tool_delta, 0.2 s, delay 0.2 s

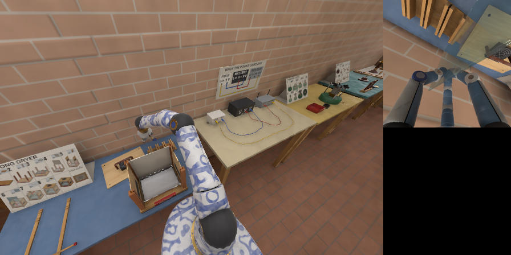R -336 681 654, -23 88 41, -89 -2 -45, 0, tips 0 -8 146, 4 5 146, -6 5 145. Base. Camera 1616, 0 67 74, 100 0 0

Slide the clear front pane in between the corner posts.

R485500470500500500536t500528480i469479468m530481471 B500500500
